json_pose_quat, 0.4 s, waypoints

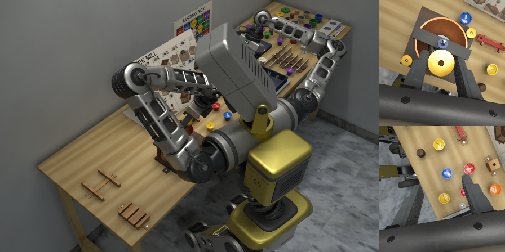R 380 -251 265, 0 45 -89, 100 0 0, 57. L 292 69 230, 42 18 -89, 41 -91 0, 38. Base. Camera -487 640 1140, 57 -43 -70, -60 -80 0
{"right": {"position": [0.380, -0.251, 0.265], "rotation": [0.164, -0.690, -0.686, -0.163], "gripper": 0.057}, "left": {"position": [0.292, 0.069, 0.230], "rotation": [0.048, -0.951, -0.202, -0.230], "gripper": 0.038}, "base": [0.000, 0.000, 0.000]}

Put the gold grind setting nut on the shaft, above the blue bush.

{"left": {"position": [0.310, 0.076, 0.229], "rotation": [0.047, -0.951, -0.202, -0.229], "gripper": 0.028}}
